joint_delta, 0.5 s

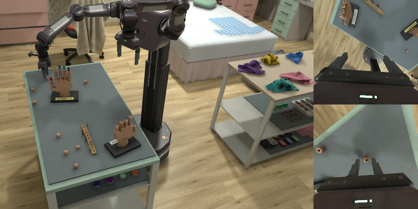R joints 89 38 -126 45 -62 24 -23, 594 -436 892, 0 0 -100, -80 -60 0, 36. L joints 147 24 -140 81 -84 52 126, 526 244 1266, 0 0 -100, 0 -100 0, 110. Torso joints 799. Base. Camera 1558 1148 1978, -67 -45 -59, -61 79 10

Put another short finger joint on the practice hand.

R470494505488522496505500 B500500500
